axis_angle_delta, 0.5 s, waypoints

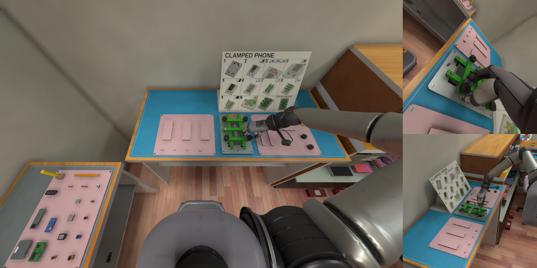R 430 -229 55, 0 0 -100, 26 97 0, 21, tips 10 23 105, 21 56 105, 6 57 105, -8 36 47. Base. Head 0 59. Camera 119 -2 603, 51 0 -86, 0 -100 0

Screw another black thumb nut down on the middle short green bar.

position: 0.1 -1.2 3.3; rotation: 0.04 0.01 -1.00 2.1; gripper: 3.3; thumb: 0.2 -0.6 0.0; index: -0.1 0.6 0.0; middle: -0.1 0.5 0.0; ring: 0.0 -0.2 0.5
